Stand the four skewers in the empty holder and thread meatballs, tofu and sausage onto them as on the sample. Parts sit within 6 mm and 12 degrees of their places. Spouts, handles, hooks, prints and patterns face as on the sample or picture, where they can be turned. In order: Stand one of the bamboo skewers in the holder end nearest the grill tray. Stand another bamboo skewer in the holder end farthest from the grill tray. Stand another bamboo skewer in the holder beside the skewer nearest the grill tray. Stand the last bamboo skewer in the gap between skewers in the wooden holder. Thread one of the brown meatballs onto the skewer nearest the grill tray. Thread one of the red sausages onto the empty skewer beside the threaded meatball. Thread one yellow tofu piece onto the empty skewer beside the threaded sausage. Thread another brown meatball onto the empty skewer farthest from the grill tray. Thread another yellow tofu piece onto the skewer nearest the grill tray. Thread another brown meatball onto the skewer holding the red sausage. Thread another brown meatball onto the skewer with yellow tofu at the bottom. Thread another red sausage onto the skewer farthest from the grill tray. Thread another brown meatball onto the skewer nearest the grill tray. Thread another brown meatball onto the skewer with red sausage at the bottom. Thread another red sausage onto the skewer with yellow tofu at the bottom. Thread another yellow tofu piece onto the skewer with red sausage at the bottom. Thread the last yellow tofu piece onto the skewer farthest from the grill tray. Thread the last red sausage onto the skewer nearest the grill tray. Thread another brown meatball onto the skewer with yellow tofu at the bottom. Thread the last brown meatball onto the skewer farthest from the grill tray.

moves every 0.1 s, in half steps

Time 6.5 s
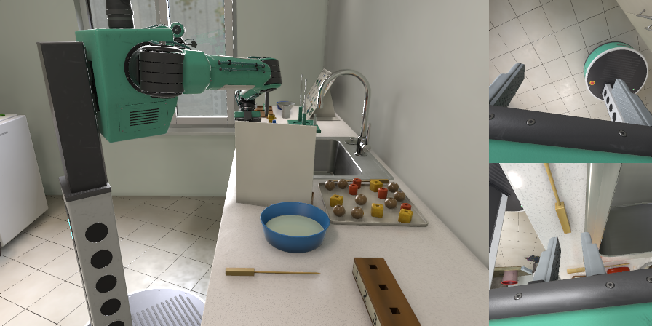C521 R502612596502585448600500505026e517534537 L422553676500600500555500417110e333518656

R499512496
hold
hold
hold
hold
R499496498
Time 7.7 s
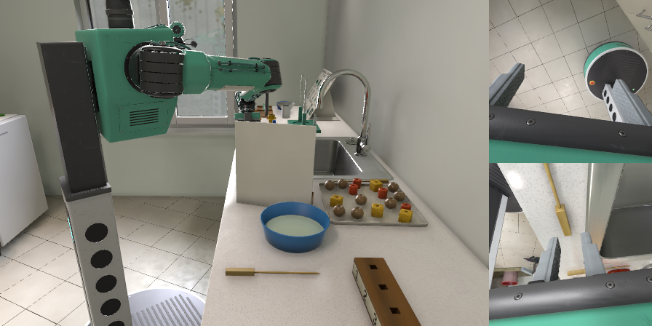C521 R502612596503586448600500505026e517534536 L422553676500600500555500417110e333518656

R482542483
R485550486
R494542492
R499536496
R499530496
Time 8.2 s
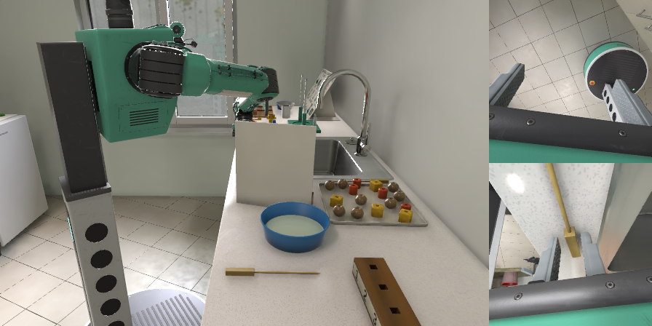C521 R500624594503585447600500505026e515541537 L422553676500600500555500417110e333518656

R499516496500500500500
hold
R499510496500500500482
hold
R499510496
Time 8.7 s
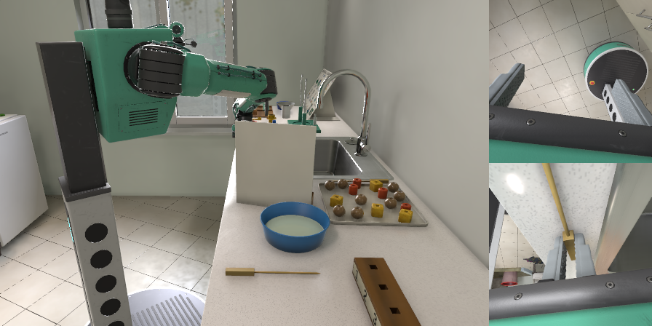C521 R500624594503585447600500505011e514542538 L422553675500600500555500417110e333518656

hold
hold
R499510496502500501496
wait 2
R501476496
R502440494502502501500
R514406485508510500500
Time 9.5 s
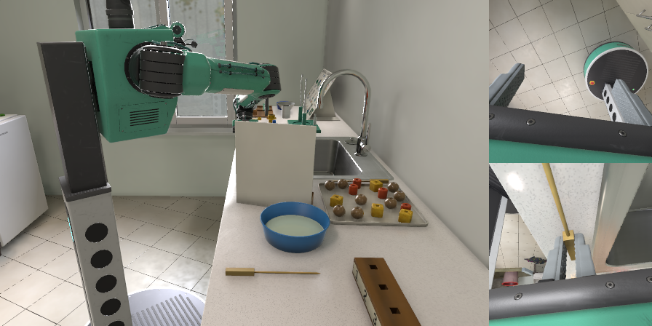C521 R500617594502585448600500504011e516538536 L422553676500600500555500417110e333518656

R525394469518520501500
R543400453529532499500
R556414442538542498500
R564420438541546492500
R566420439542546490500
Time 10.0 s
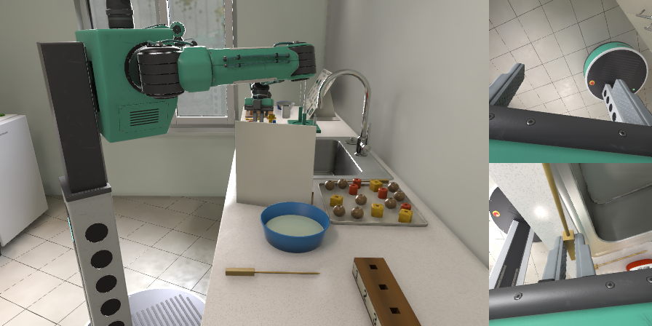C521 R514593581494597478596499471011e539521508 L422552675500600500555500417110e333518656

R566418439541546486500
R568418437538546481500
R570418438537546479500e522448369
R573418436535546476500
R572422430532544473500
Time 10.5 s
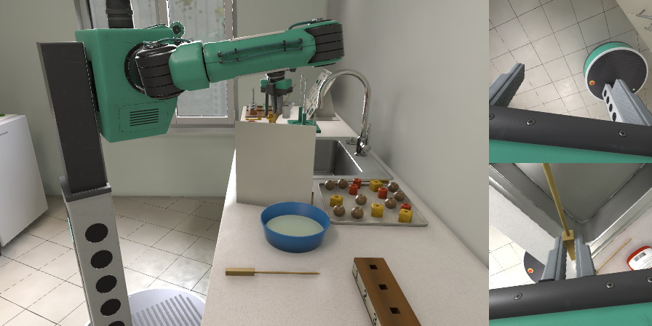C521 R533571564512598513574500433011e548507470 L422552676500600500555500417110e332518656

R571428419528542472500
R566444408524538473500
R560458396519534474500e481490383
R550474387514528479500e475502384
R544484381511524482500e468514380
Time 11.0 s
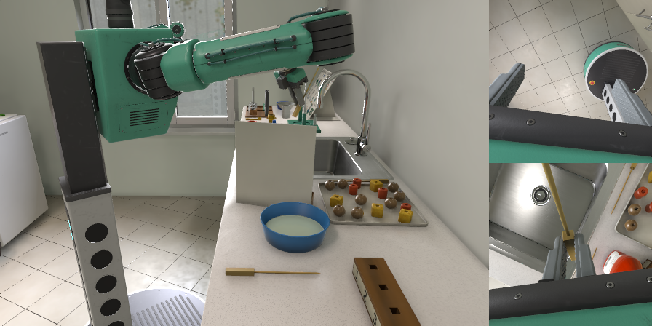C521 R548560538539589523550500413011e543504437 L422552676500600500555500417110e333518656

R541492376509522482500e459524380
R539496376507522483500e452530382
R539498376507520483500e443538388
R538496378507520483500e434540390
R536496377505520483500e425538391
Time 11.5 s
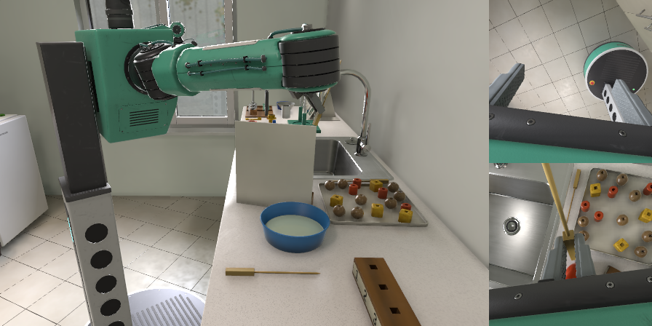C521 R559558506557580520533500405011e528513404 L422552675500600500555500417110e333518656

R537496375505520483500
R539496376505520483500
R536496377503520480500
R537496375503520480500
R535498375503520482500
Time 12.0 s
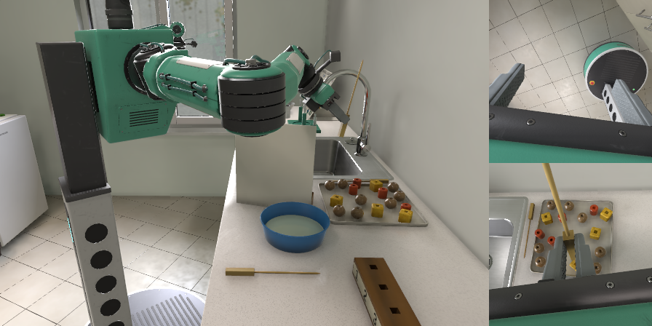C521 R569558472572568511515500401011e503525379 L422552675500600500555500417110e333518656

R527506375502518484500e393542443
R520516375502516484500e390540453
R509528378502514486500e386538460
R501538380501510490500e383534467
R491548386500508492500
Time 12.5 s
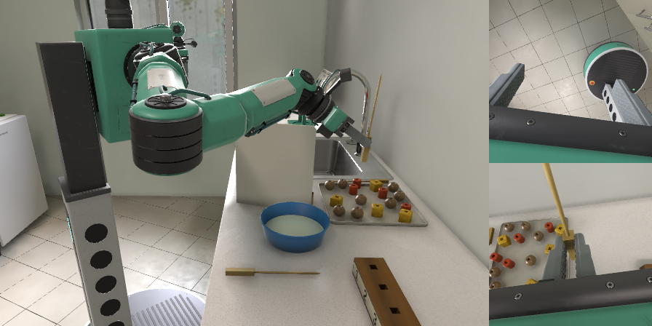C521 R573564443580559503503501400011e472535367 L422552675500600500555500417110e333518656

R483558390500506494500
R479562391499506496500
R479562393499504496500
R478562395501504496500
R478562395501504496500
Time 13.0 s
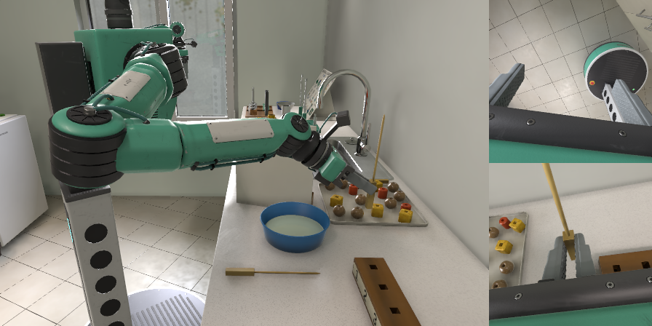C521 R568582412583555499498501400011e444538365 L422552675500600500555500417110e333518656

R477566393499506496500
R477566399
R483566429501502498500
R490564460501502498500
R496540484
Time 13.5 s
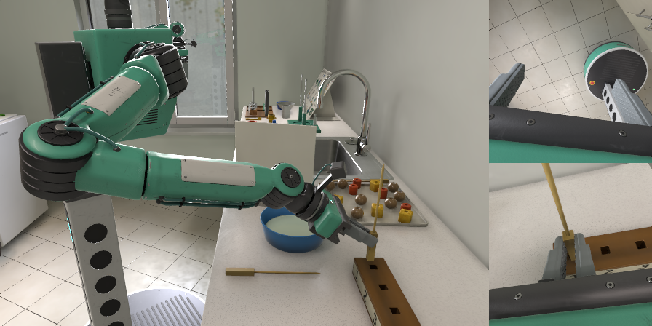C521 R564599393585553496496500400011e431544368 L422552675500600500555500417110e333518656

hold
hold
R498498499
hold
R504504501
R511510505
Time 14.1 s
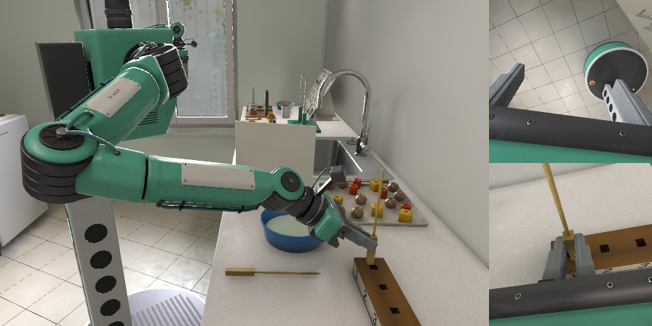C521 R564600393585553496495500400011e431546368 L422552675500600500555500417110e333518656

R514512508502498501500
R514510508
R507510506
R500506500
R499506498
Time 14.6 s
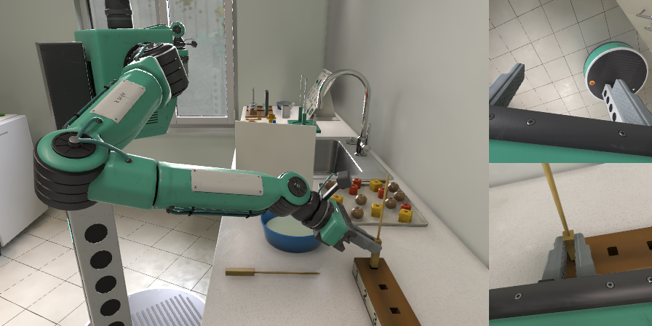C521 R567603395585553497496501400011e435549368 L422552675500600500555500417110e333518656

R498510499
R498516499
R498522499
R499532498
R497534497
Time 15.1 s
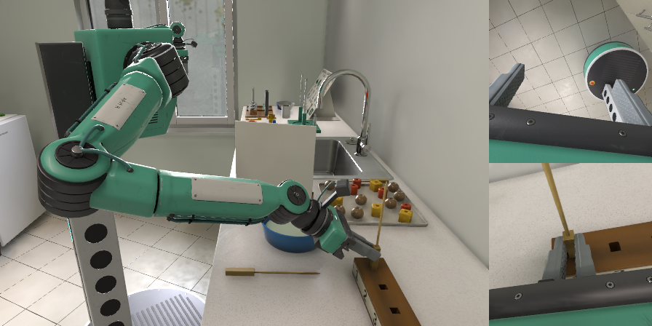C521 R567608395585553498496501400011e435553369 L422552675500600500555500417110e333518656

R497528497
R497520497e498520508
R497510497e499510504
R497504497e499504502
Re500500500
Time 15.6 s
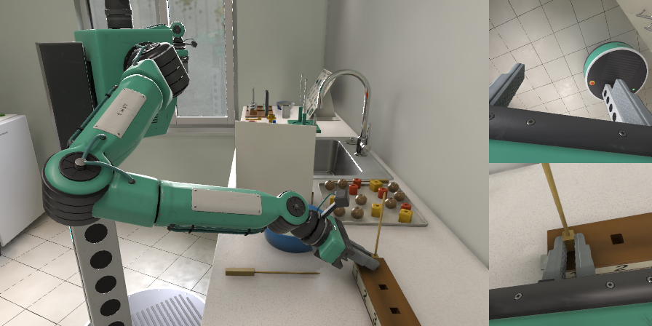C521 R567613395585553498497501400011e434557371 L422552675500600500555500417110e333518656

hold
R497500497499502502523
hold
hold
hold
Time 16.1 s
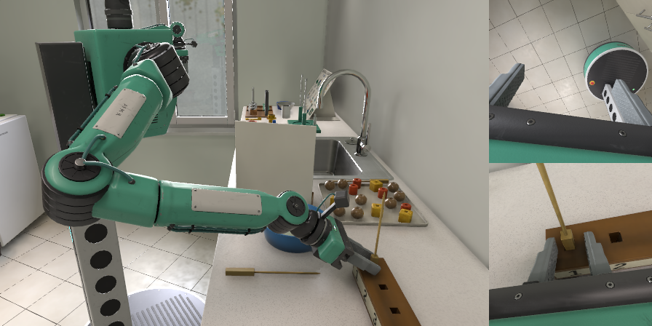C521 R567613394584554497496501400034e434557371 L422552675500600500555500417110e333518656

R496494499
R475476500
R455456505500500500487
R463430521
R489412541
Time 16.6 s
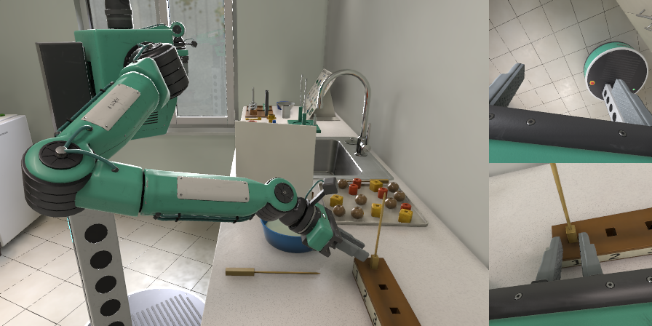C521 R560604396584554497496501400021e428552370 L422552675500600500555500417110e333518656

R524406560
R546410568
R554414568
R555414566
R553410568
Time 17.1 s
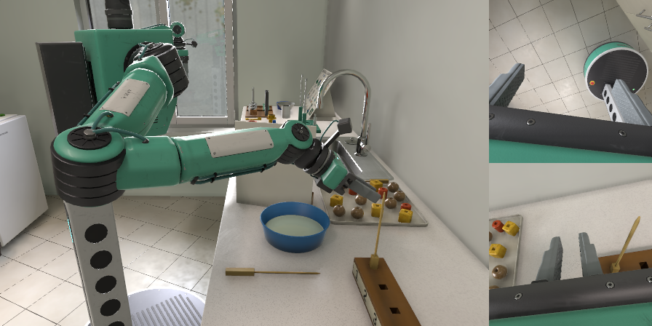C521 R571580414584554497496501400021e445546366 L422552675500600500555500417110e333518656

R550410569
R550412569
R550412569
R543414573499500504500
R528420582499498510500
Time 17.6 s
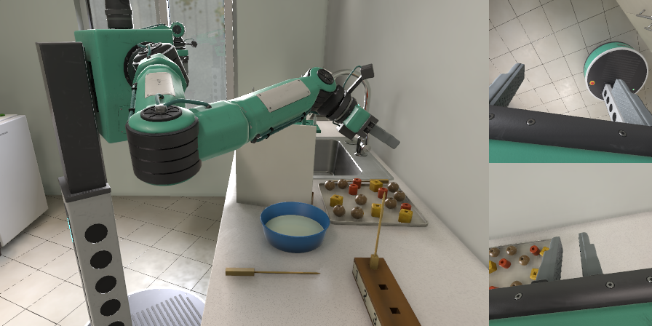C521 R585557433583555497496500400021e474538368 L422552675500600500555500417110e333518656

R498436593497498520500
R468456597496500530500
R437476597494500538500
R417494594493500544500
R406504589492502547500
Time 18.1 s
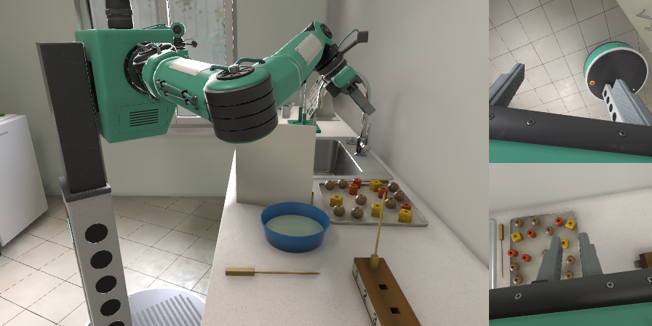C521 R575547459564576494497495400021e501525378 L422552675500600500555500417110e333518656

R405506587492502547500
R405508587494502548500e584446574
R405506587494504548500e579442577
R403502586492504547500e575440584
R400504588492504547500e571446593
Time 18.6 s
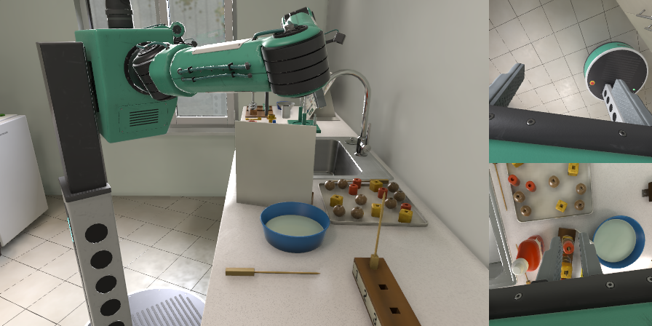C521 R550549482527595486499486401021e523511398 L422552675500600500555500417110e333518656

R402502588492506547500e565452598
R402502588494506548500e558460602
R402500588494508548500e551468604
R402502588494508548500e546480607
R405514587492510546500e541492602
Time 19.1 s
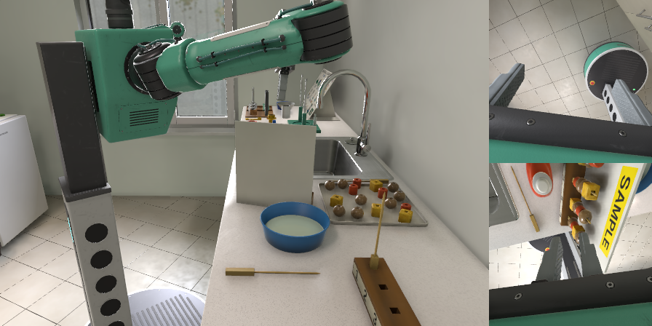C521 R524549506484596478501478403021e538501425 L422553675500600500555500417110e333518656

R413530580493510542500e535504596
R429562564495508534500
R451594543498506524500
R472616520500504515500
R488624505502504507500
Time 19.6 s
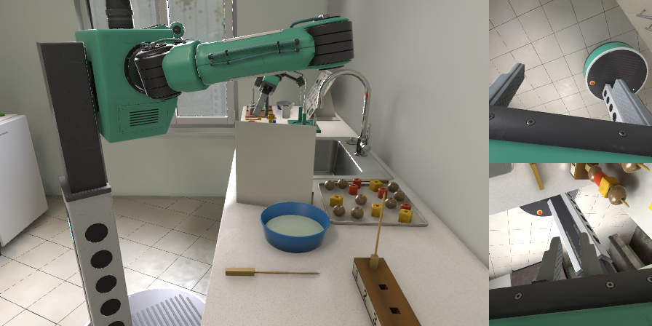C521 R508567521458587474503473404021e546508443 L422553676500600500555500417110e333519656

R497624497
R499626496e507554514
R499624498e505552520 Le504498501
R499620498e505554522 Le503496503
R499604498
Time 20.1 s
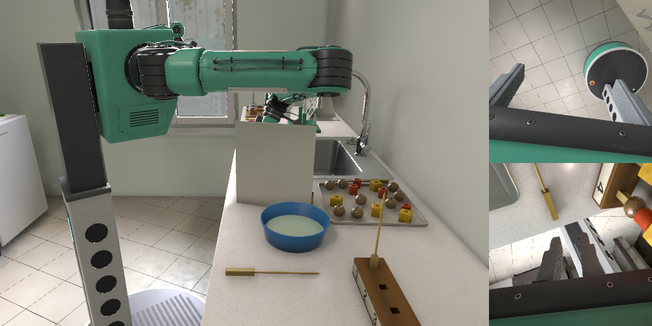C521 R507601521457587475502473404021e548524447 L422552676500600500555500417110e333519656

R499580496
R499544496
R499512498
hold
hold
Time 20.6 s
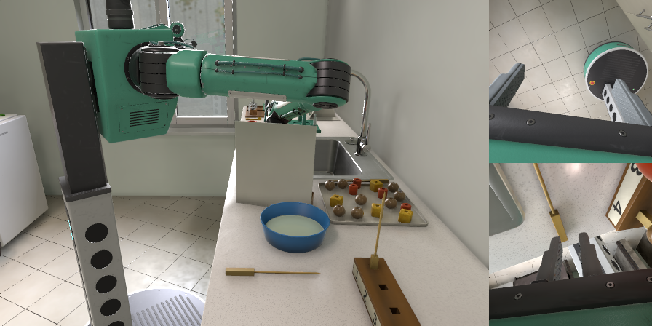C521 R507612521457587476502474404021e548529449 L422552675500600500555500417110e333519656

R499516502
R500536506502500501500
R501544504
R500542500
R499534498
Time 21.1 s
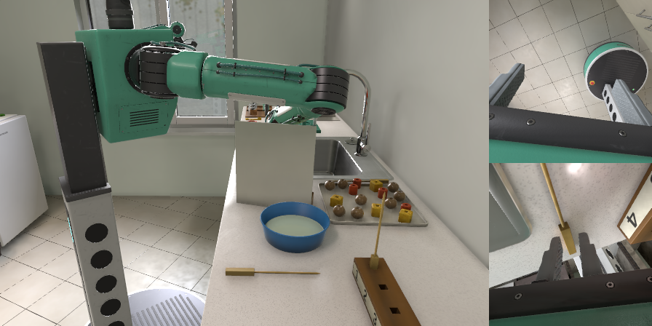C521 R507620523457587476502475403021e548533451 L422553676500600500555500417110e333519656

R497530497502500501497
R497530497508500502500
R507502496499500502500
hold
hold
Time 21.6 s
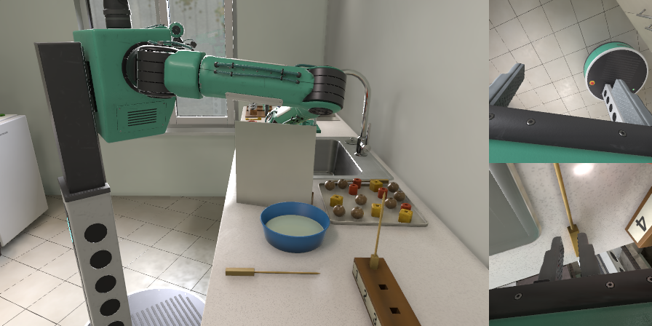C521 R508620525458588479502477403018e548534452 L422553675500600500555500417110e333518656

hold
hold
R502498499500500500500
R501492502
R499486504
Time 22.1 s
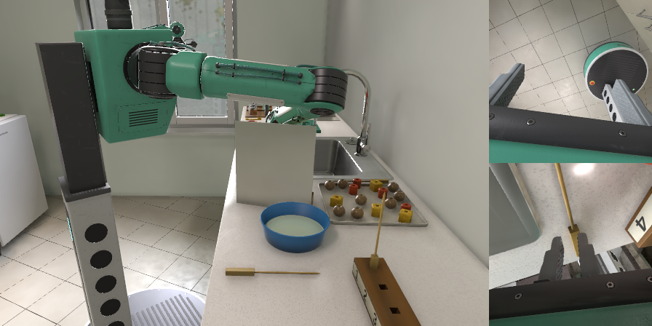C521 R508620525458588479501477403018e548534452 L422553676500600500555500417110e333518656

R495482503
hold
hold
hold
hold
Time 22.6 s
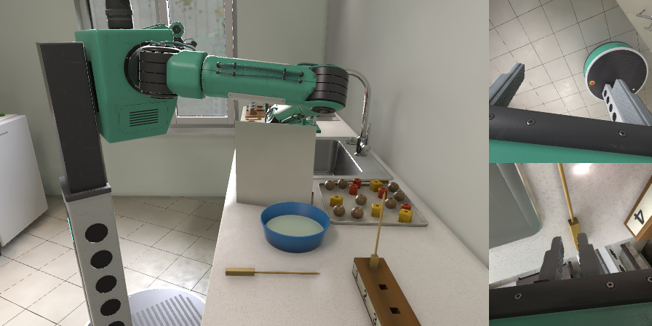C521 R508618526458588479501477403018e548533453 L422552676500600500555500417110e333519656

hold
R499498498
Re503480513
Re505456526
Re506444533
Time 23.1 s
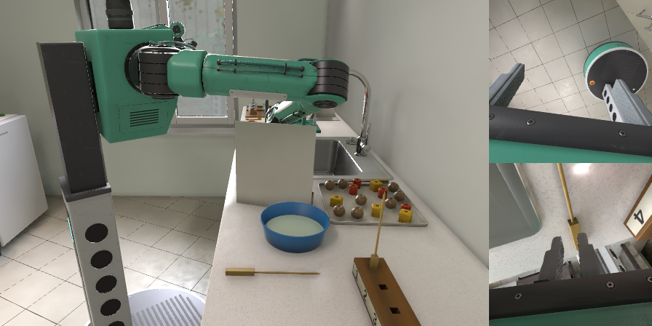C521 R508618526458588479501477403018e549528455 L422552675500600500555500417110e333519656

Re502448532
Re501446537
R499500498e500458533
Re499482518
hold
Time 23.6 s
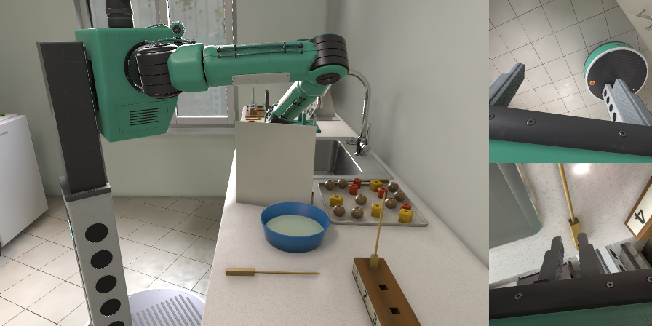C521 R508618526458588479501477403018e549516462 L422553676500600500555500417110e332518656

hold
hold
hold
R498496499508498492508e500508485
R497492503515496481500e499510471
R497490505522496473500
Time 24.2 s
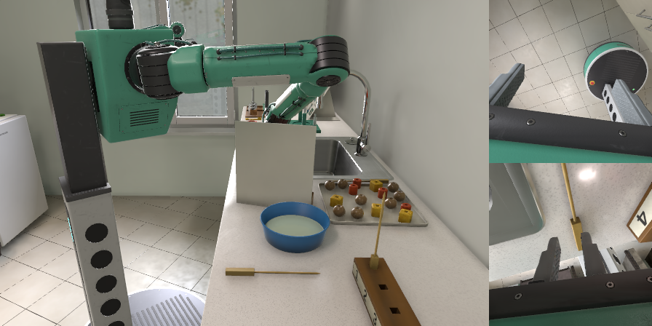C521 R508617526464592483501482402026e549517459 L422553676500600500555500417110e333519656

R496488507525496467500
R496486507522496471500e499490481
R497490505518498478500e500510477
R499494502509500488500e500514485
R501498498503500495500
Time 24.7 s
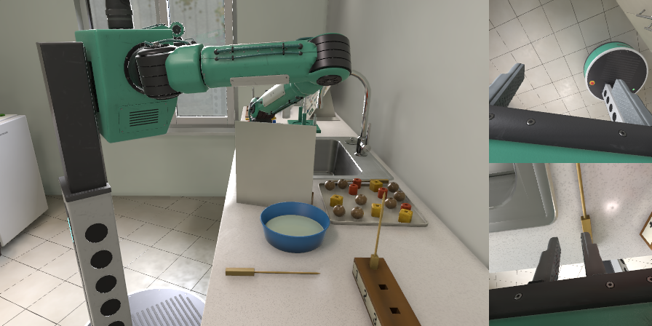C521 R507614528486599498502499400026e548516453 L422552675500600500555500417110e333519656

hold
hold
hold
hold
hold
R499502496
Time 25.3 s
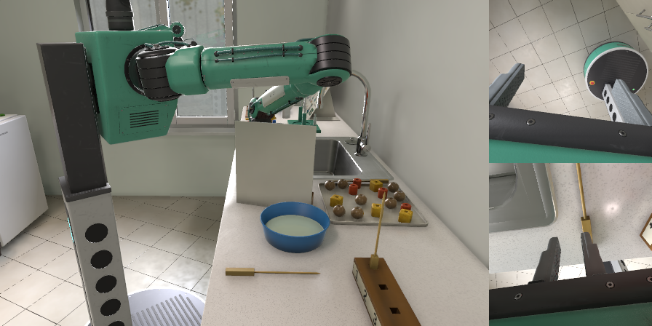C521 R507614528487599499502499400026e548516453 L422552676500600500555500417110e333519656

hold
hold
hold
R497498481489500501495
R497500464477498500500
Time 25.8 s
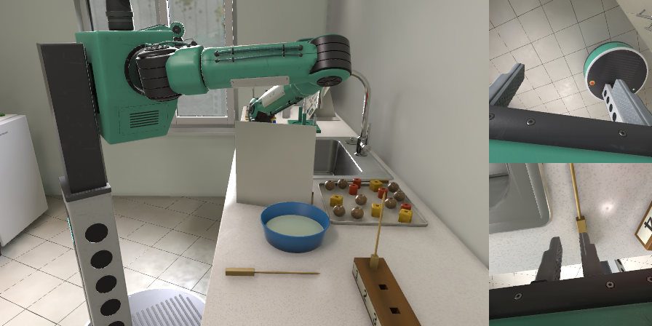C521 R507615526486599493502494400021e548516454 L422552675500600500555500417110e333519656

R498512467480498499500
R497524479488500499500
R499532489
R499536496
R499534496
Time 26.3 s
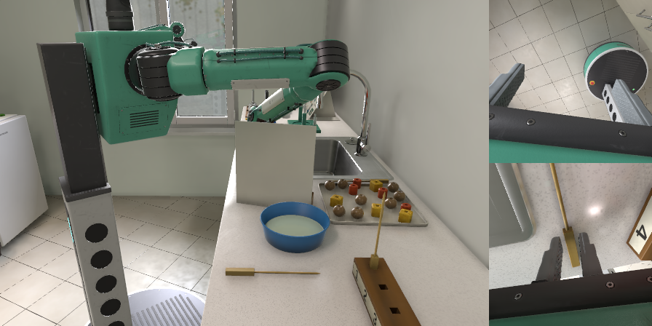C521 R506622522487598485502485401021e549520458 L422552676500600500555500417110e333519656

R499528496
R501514498
hold
R499502498500500500487
hold
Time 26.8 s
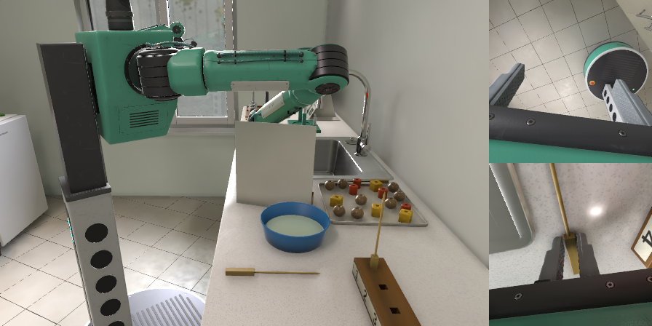C521 R506625522487598485502486401011e549522459 L422552676500600500555500417110e333519656

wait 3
R499502498500500500496
hold
hold
R501466498e499474496
R501430498e498452485
R500396500e495438474
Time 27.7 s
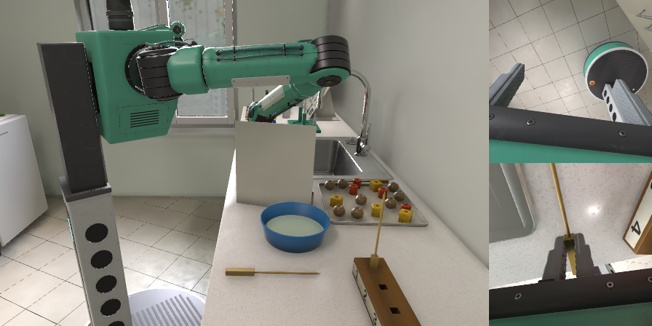C521 R507615522487598485502485401011e549517457 L422552676500600500555500417110e333519656

R499380498e490434468
R499374498e486434465
R501370498e484434467
R501372498e481434468
R501370496
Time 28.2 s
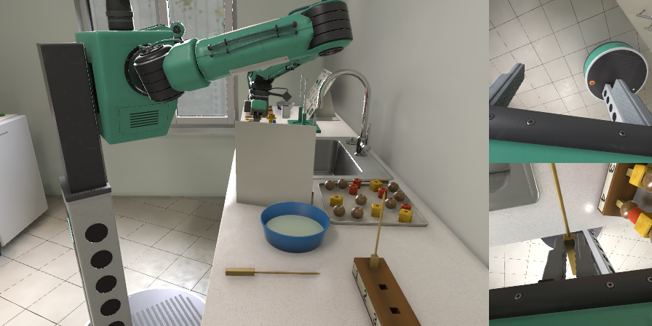C521 R507585523487598486502486401011e545499448 L422552676500600500555500417110e333519656

R501372496
R503372495
R513378483500498494500
R528384466501498488500e469454446
R549410439502498478500e465472420
